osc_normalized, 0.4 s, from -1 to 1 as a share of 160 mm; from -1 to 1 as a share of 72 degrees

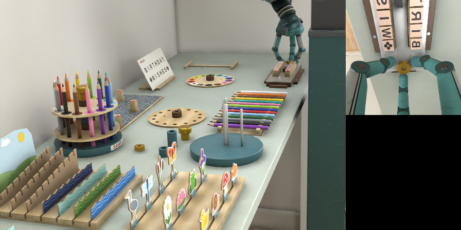R 37 -409 36, 0 1 -100, 81 -58 0, 32, tips 0 -24 152, 21 12 152, -21 12 152. Base. Camera -179 1640 515, 30 -90 -31, -95 -29 -6

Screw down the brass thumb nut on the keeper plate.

[-0.006, -0.012, 0.074, 0.000, 0.000, 0.020, 0.57, 0.000, 0.000, 0.000, 0.000, 0.000, 0.000, 0.000, 0.000, 0.000, 0.000, 0.000, 0.000]
